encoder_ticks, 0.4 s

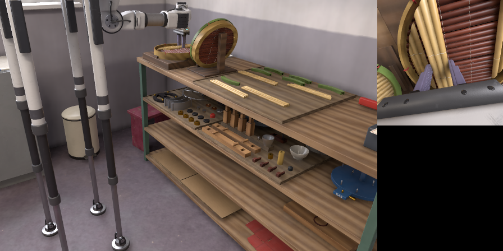R joints 10 87 -86 69 -95 92 -120, 815 267 931, 0 1 -100, 1 100 1, 38. Torso joints 676. Base. Camera -340 -1408 1365, 53 72 -44, 81 -58 2
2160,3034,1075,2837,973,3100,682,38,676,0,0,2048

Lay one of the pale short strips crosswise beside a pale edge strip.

2161,3018,1063,2838,962,3084,684,29,676,0,0,2048
